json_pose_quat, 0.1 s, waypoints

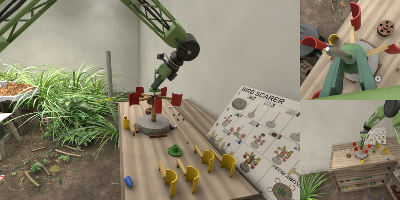R 871 89 234, -39 48 -79, 78 62 -1, 22. Base. Camera 616 -593 413, 31 90 -32, 95 -32 3
{"arm": {"position": [0.871, 0.089, 0.234], "rotation": [0.295, -0.411, -0.851, -0.139], "gripper": 0.022}, "base": [0.000, 0.000, 0.000]}

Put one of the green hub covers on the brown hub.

{"arm": {"position": [0.871, 0.089, 0.212], "rotation": [0.292, -0.410, -0.852, -0.142], "gripper": 0.000}}
